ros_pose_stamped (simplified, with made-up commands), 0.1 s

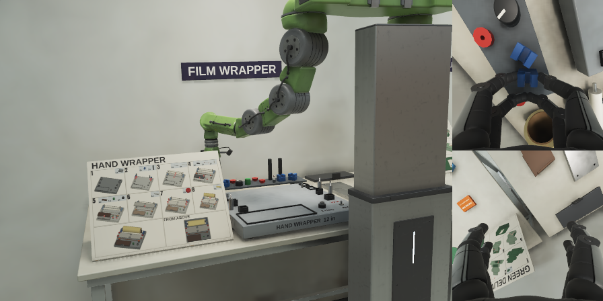R 498 -490 314, 0 0 -100, 56 83 0, 126, tips 18 -74 147, 18 74 147, -18 74 147, -18 -74 147. L 575 379 81, 0 0 -100, -89 46 0, 27, tips 18 21 146, 18 -22 146, -18 -5 140, -18 5 140. Base. Camera -983 779 462, 95 -28 -15, -29 -96 -4
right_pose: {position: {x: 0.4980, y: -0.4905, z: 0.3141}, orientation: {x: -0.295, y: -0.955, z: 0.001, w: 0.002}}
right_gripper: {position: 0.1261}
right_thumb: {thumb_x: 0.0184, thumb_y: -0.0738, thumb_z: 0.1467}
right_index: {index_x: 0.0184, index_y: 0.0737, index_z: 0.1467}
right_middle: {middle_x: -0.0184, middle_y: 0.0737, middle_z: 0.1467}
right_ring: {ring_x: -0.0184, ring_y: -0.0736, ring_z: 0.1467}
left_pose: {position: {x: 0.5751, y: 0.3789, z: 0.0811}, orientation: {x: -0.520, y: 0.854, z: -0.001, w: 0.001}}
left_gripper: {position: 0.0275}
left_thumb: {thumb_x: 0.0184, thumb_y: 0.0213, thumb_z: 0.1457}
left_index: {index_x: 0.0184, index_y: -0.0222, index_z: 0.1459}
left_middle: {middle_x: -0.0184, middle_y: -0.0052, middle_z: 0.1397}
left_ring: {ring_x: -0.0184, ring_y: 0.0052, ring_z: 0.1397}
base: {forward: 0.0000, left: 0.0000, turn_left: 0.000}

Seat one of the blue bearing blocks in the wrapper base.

right_pose: {position: {x: 0.4979, y: -0.4905, z: 0.3141}, orientation: {x: -0.295, y: -0.955, z: 0.001, w: 0.002}}
left_pose: {position: {x: 0.5753, y: 0.3787, z: 0.0913}, orientation: {x: -0.520, y: 0.854, z: -0.001, w: 0.001}}
left_gripper: {position: 0.0126}
left_thumb: {thumb_x: 0.0184, thumb_y: 0.0063, thumb_z: 0.1407}
left_index: {index_x: 0.0184, index_y: -0.0002, index_z: 0.1379}
left_middle: {middle_x: -0.0184, middle_y: -0.0022, middle_z: 0.1398}
left_ring: {ring_x: -0.0184, ring_y: 0.0022, ring_z: 0.1397}
base: {forward: -0.0002, left: 0.0000, turn_left: 0.000}
